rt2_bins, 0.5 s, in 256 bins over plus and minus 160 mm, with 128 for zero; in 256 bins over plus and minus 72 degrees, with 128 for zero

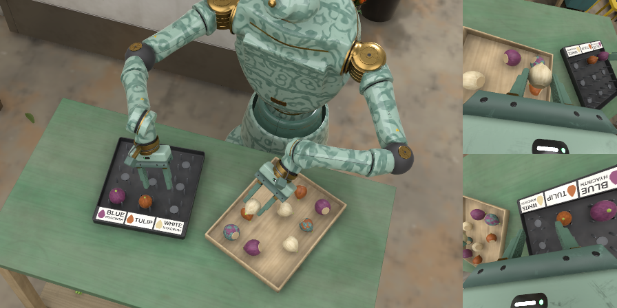R 702 -162 123, 31 34 -89, 27 -93 -27, 60. L 641 115 124, 63 -35 -70, -28 -93 21, 43. Base. Camera 1446 366 1739, -49 -20 -85, -43 90 3

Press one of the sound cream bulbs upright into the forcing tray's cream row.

0 106 191 181 168 165 143 115 129 72 154 96 94 104 170 128 128 128
